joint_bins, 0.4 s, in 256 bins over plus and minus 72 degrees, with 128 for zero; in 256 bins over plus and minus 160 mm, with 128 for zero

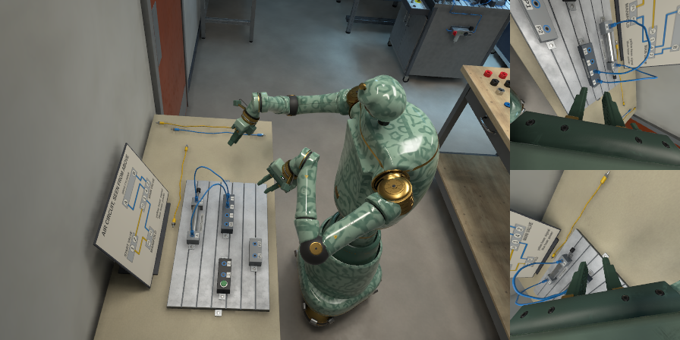R joints 66 28 -40 103 92 -128 -49, 585 -165 207, 45 11 -89, -53 -76 -37, 28. L joints 74 30 -61 131 94 -134 7, 475 89 228, 60 -12 -79, 66 -49 57, 28. Torso joints 296. Base. Camera 638 997 1324, -9 -67 -74, -100 5 8

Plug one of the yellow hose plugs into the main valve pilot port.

129 128 128 127 129 127 126 64 129 127 127 129 132 123 129 66 128 128 128 128
